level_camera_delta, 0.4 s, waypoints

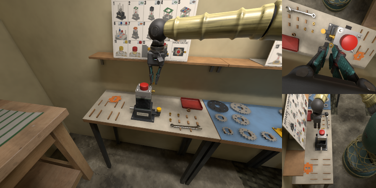R 73 269 528, -1 100 0, -98 -1 18, 12. Camera 509, 0 57 82, 100 0 0

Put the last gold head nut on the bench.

R595546447500550500488
